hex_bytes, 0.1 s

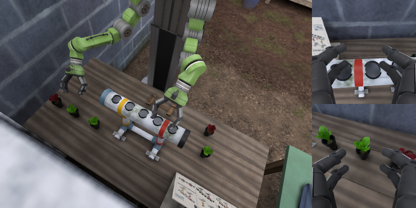R -394 880 552, -10 60 -79, -99 0 13, 66, tips 19 -41 147, 18 41 147, -18 41 147, -18 -41 147. L 83 681 304, -43 62 -66, -83 0 55, 65, tips 18 41 146, 18 -41 146, -18 -40 146, -18 41 146. Base. Camera 1825, 7 87 49, 100 -8 0

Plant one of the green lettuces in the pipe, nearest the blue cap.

7FF7FA85D7FB7BF7FB7A68008008008008008008008008008008008008008008008008008007A8800800800800800800800800800800800800800800800
